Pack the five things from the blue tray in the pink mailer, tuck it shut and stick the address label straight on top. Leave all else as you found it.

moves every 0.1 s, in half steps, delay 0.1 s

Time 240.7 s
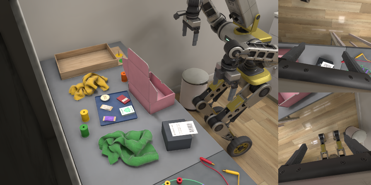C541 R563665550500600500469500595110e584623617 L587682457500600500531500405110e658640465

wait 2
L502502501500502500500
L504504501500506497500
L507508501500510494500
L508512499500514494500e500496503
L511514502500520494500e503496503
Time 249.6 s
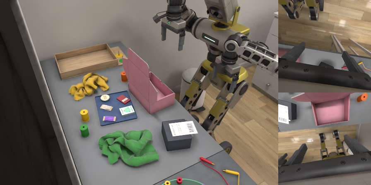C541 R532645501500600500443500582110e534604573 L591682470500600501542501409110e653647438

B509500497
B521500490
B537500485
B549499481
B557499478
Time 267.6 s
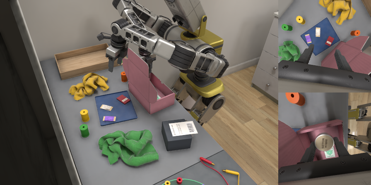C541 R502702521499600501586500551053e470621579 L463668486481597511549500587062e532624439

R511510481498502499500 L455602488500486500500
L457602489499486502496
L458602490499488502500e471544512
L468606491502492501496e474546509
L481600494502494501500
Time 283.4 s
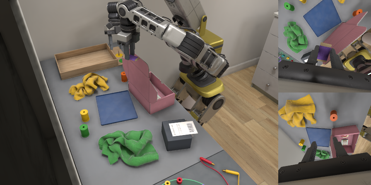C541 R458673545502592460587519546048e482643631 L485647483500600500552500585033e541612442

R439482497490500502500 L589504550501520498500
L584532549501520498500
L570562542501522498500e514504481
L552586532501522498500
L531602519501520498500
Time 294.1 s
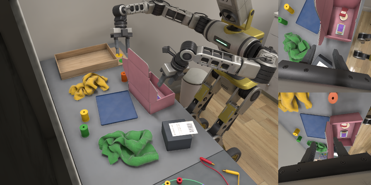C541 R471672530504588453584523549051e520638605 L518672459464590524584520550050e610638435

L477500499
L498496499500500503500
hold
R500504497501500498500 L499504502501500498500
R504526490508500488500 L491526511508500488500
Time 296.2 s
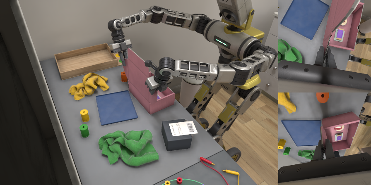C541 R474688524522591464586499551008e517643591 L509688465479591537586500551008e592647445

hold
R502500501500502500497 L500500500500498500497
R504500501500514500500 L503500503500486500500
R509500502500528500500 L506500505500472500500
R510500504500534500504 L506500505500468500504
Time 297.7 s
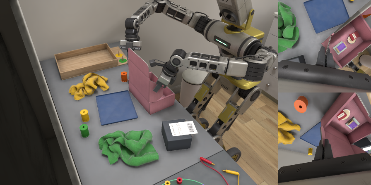C541 R480688525491590458598501479002e522635610 L512688469459590513530500595002e603638439

R510500498499536502500 L504502511499464502500
R511502499497536503500e508486507 L504502511499464504500
R513502498497536503500e505494507 L504502511499464504500
R513502498495536503500e502498507 L505502512498464506500
R513502498493536505500e502500504 L505502512498466509500
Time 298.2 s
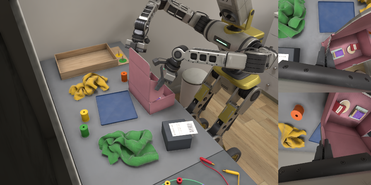C541 R483688525474589462585502448002e525631612 L513688472454589497497502600002e603632442

R514504499492536506500e503496503 L505504512498466509500
R514506499492534506500e502498501 L505504512498466511500
R514506499489532509500e499502502 L508506512497466513500
R516508500488532511500e499502502 L508508512497468516500
R516510503487530512500 L509508514494470519500
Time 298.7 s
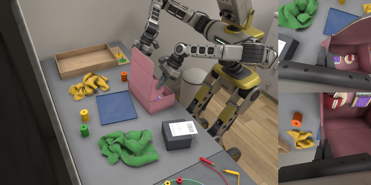C541 R487689524455582465564503424002e525630613 L515689476448583479466503594002e601626447

R517510504484528515500 L512510513494470522500
R519514506483524517500e495516503 L512512513492476525500
R518518507482520521500e488532505 L515516510491482526500
R518520510481512525500 L516518509488488529500
R516522512481506528500 L516520509485492529500
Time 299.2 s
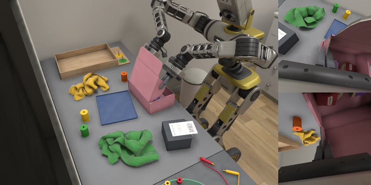C541 R492692525434566464547499412002e524633614 L518692479436567462448498585002e598623453

R514524512482502530500 L518522507482496530500e471512525
R512522510485498527500 L516522506482500527500e471514525
R508514509491498516500e494534510 L510512504488502516500
hold
hold
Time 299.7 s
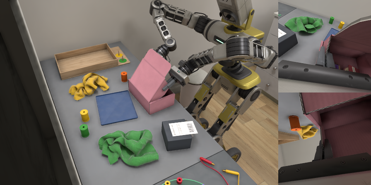C541 R495696527422545456548498412002e521643616 L522697481423545455448498586002e592626458

hold
R499504502498502499528
hold
hold
L499500502
R510488506505500491500
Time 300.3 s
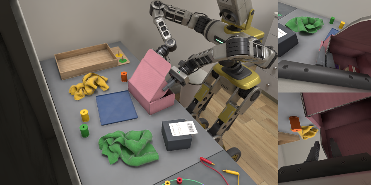C541 R495697528422545456548498412030e521644616 L522697481424546454448498585002e592626458

R531472519513502479500
R545460528515502471500
R545460528513500466500
R533468523506500463500
R515476516495500464500e526494544
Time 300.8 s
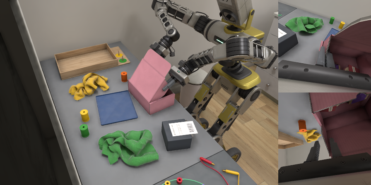C541 R503690533432563462546497411030e526637622 L522697481424546454448498585002e592626458

R501482514488500465500e523508547
R497484513485502466500
R496484510483502464500
R495486509483500464500
R495484509485500466500
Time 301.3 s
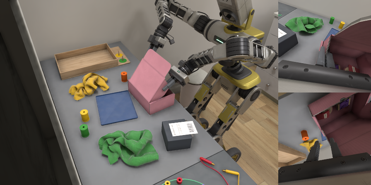C541 R505684537456578455541473413030e531639634 L522697481424546454448498585002e591626458

R496484510485502466500
R498484509485502466500
R498486509485502466500
R499486507485502466500
R499486507485502466500
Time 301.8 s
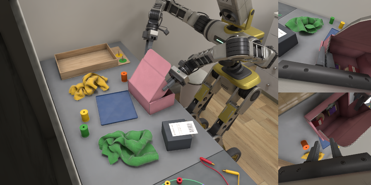C541 R504680539482580443527449419030e534644639 L522697481424546454448498585002e591626458

R499486504485500466500
R500488503483500467500
R502488501483502467500
R503488500485502466500
R503488500485502466500
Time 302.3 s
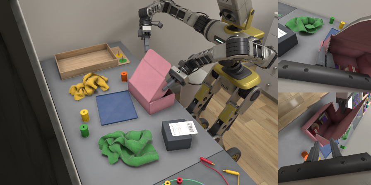C541 R504676540506573432507431428030e534648641 L522697481424546454448498585002e591626458

R503488500485502466500
R503488500485500466500
R504490498485500466500
R504490495483502467500
R504490495482502466500
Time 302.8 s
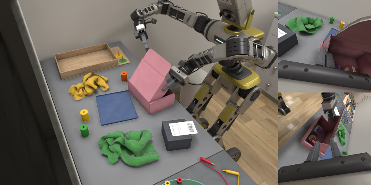C541 R505673540527557422482424438030e533651640 L522697481424546454448498585002e591626458

R504490495483502464500
R504490495485502466500e498506499
R505490494483502467503e497506497
R505490494483500467500e497508497
R504492493485500466500
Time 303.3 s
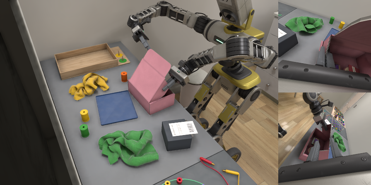C541 R506670539540533414456425451033e532653639 L522697481424546454448498585002e592626458

R505490491485502466500
R511492478487502470495
R521494460487500475500
R532498438492500482495
R542504418
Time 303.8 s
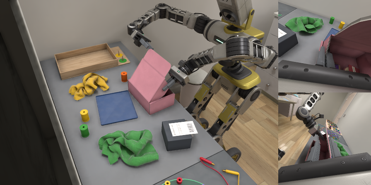C541 R509668533545508411435435461028e530656637 L522697481424546454448498585002e591626458

R537504426500500500495
R519502463
R502502494500500500496
hold
R499500502500500500495
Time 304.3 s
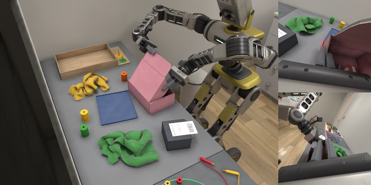C541 R516668520546505411433437462014e526657631 L522697481424546454448498585002e591626458

hold
R500500500500500500497
hold
R502502501500500500497
hold
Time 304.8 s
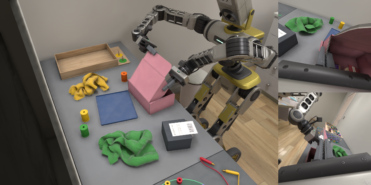C541 R515668520546506411433437462004e526657631 L522697481423545454448498585002e591626458

L500500500501498498528
R502502501501500498504
hold
R500502500
L510490504504500493500
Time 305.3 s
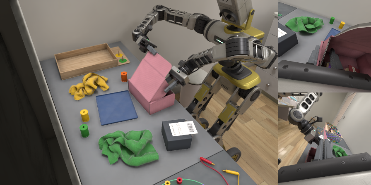C541 R516668520546506411433436462002e526657631 L522697481424546454447498585030e591626458

L528474514511500481500
L542462518516502472500
L544460517516502469500
L536464492518502470500
L525468450516502472500e574486448
